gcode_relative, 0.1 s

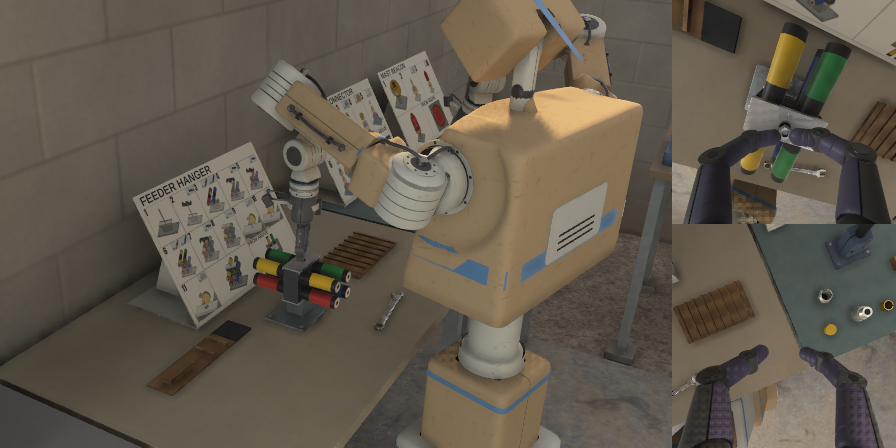R 388 -367 243, 34 -6 -94, -17 -99 0, 34, tips 0 -26 146, 0 25 146. L 413 119 134, 1 0 -100, 63 -78 0, 8, tips 0 13 129, 0 -11 130. Base. Camera -615 1138 894, 61 -67 -43, -72 -69 4

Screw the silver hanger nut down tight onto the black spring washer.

T1 G91 G1 X0.0 Y0.0 Z0.0 A0.0 B0.0 C0.0 S33.8
T2 G91 G1 X0.0 Y0.0 Z0.0 A0.1 B0.0 C-12.1 S0.0
